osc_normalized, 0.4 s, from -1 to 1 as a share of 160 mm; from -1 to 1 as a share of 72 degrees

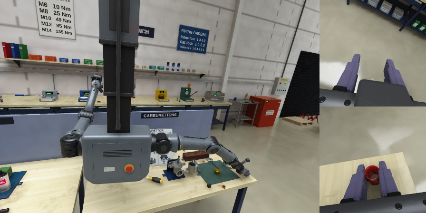R 148 -1037 27, 13 -80 -59, -99 -16 0, 25. L 778 269 545, 73 19 -66, 36 -92 14, 47. Base. Camera -727 -49 841, 94 -20 -27, -18 -98 9

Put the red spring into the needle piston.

[-0.055, 0.092, 0.168, 0.000, 0.000, 0.000, 0.58, 0.000, 0.000, 0.000, 0.000, 0.000, 0.000, 0.00, 0.000, 0.000, 0.000]
